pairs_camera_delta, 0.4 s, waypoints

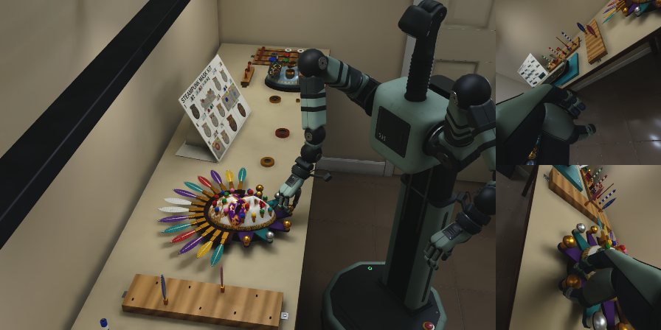R 143 144 1808, 1 81 58, -77 37 -52, 18, tips 12 24 104, 20 54 105, 5 55 105, -8 34 50. L 485 240 1370, 2 81 59, 95 -20 25, 27, tips 13 -20 104, 18 -58 105, 3 -59 105, -10 -59 102. Base. Camera 1249, -1 -81 -59

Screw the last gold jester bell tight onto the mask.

R: position x=-1 y=-1 z=+0 rotation rx=+0.1 ry=+16.7 rz=+12.0 grip=-14 thumb thumb_x=+3 thumb_y=+21 thumb_z=-8 index index_x=-2 index_y=-10 index_z=-4 middle middle_x=+0 middle_y=-12 middle_z=-5 ring ring_x=+0 ring_y=+1 ring_z=-2 | L: position x=+0 y=-1 z=+0 rotation rx=+0.0 ry=+0.0 rz=+0.1 grip=-1 thumb thumb_x=+0 thumb_y=+0 thumb_z=+0 index index_x=+0 index_y=+0 index_z=+0 middle middle_x=+0 middle_y=+0 middle_z=+0 ring ring_x=+0 ring_y=+0 ring_z=+1 | base forward=+0 left=+0 turn_left=+0.0
